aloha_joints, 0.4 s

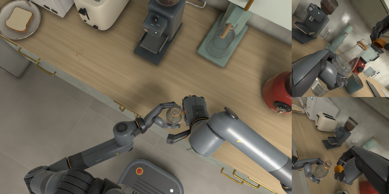R joints 83 51 -56 116 -109 79 -126, 437 54 274, 0 2 -100, 87 50 0, 22, tips 16 25 123, 25 64 125, 6 64 125, -14 58 121. L joints -24 40 -30 125 -40 -1 145, 434 71 121, 30 -94 -17, -95 -30 1, 40, tips 16 -18 123, 26 -73 124, 6 -75 124, -16 -81 121. Torso joints 736. Camera 238 75 1183, 19 14 -97, 50 -86 -2
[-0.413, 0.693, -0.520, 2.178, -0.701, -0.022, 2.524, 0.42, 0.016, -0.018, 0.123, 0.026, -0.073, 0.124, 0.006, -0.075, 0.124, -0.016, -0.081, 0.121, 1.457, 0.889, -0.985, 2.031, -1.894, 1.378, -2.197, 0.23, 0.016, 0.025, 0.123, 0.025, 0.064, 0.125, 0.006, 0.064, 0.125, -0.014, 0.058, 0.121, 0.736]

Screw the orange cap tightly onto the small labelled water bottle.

[-0.292, 0.713, -0.617, 2.147, -0.674, -0.070, 2.527, 0.27, 0.020, -0.047, 0.116, 0.025, -0.058, 0.121, 0.006, -0.066, 0.122, -0.016, -0.076, 0.121, 1.459, 0.885, -0.987, 2.026, -1.890, 1.382, -2.201, 0.08, 0.021, 0.055, 0.113, 0.024, 0.046, 0.118, 0.006, 0.053, 0.121, -0.014, 0.059, 0.121, 0.736]
